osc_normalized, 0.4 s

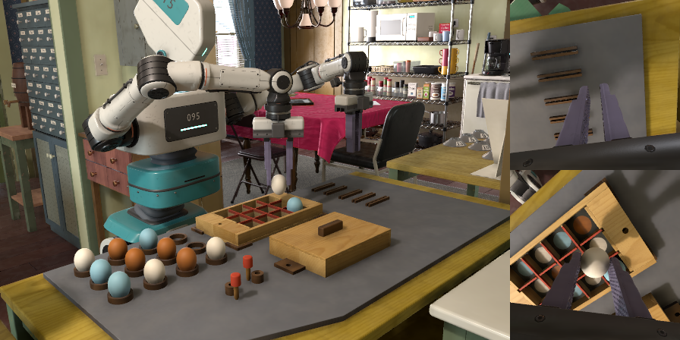R 460 19 112, -1 -1 -100, 77 64 -1, 40. L 471 360 137, 0 0 -100, 9 100 0, 16. Base. Camera 1308 -964 494, -66 70 -26, 73 68 -3

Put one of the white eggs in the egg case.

[-0.002, 0.045, -0.076, 0.000, 0.000, 0.000, 0.44, 0.000, 0.000, 0.000, 0.000, 0.000, 0.000, 0.75, 0.000, 0.000, 0.000]
